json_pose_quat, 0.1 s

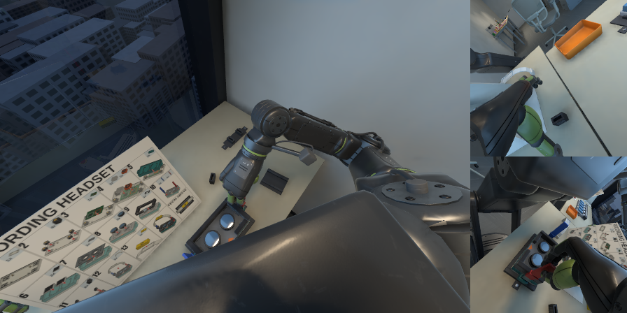R 227 -93 175, 1 2 -100, -56 83 1, 2, tips 15 37 124, 23 55 125, 6 54 125, -10 42 58, -22 41 52. L 229 542 76, 2 0 -100, 88 48 2, 96, tips 15 35 107, 21 -129 108, 4 -130 109, -12 -130 105, -30 -122 87. Base. Head -20 58. Camera 86 -21 622, 50 -18 -85, -34 -94 0
{"right": {"position": [0.227, -0.093, 0.175], "rotation": [0.006, -0.292, 0.956, 0.008], "gripper": 0.002, "thumb": [0.015, 0.037, 0.124], "index": [0.023, 0.055, 0.125], "middle": [0.006, 0.054, 0.125], "ring": [-0.010, 0.042, 0.058], "little": [-0.022, 0.041, 0.052]}, "left": {"position": [0.229, 0.542, 0.076], "rotation": [0.006, 0.509, 0.860, 0.005], "gripper": 0.096, "thumb": [0.015, 0.035, 0.107], "index": [0.021, -0.129, 0.108], "middle": [0.004, -0.130, 0.109], "ring": [-0.012, -0.130, 0.105], "little": [-0.030, -0.122, 0.087]}, "base": [0.000, 0.000, 0.000], "head": [-0.347, 1.010]}

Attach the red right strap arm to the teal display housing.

{"right": {"position": [0.226, -0.092, 0.171], "rotation": [0.007, -0.292, 0.956, 0.008], "gripper": 0.000, "thumb": [0.015, 0.044, 0.122], "index": [0.023, 0.053, 0.124], "middle": [0.006, 0.050, 0.123], "ring": [-0.011, 0.042, 0.057], "little": [-0.021, 0.041, 0.053]}, "left": {"position": [0.229, 0.541, 0.076], "thumb": [0.015, 0.036, 0.106], "middle": [0.004, -0.129, 0.109], "ring": [-0.012, -0.130, 0.106], "little": [-0.031, -0.124, 0.085]}}
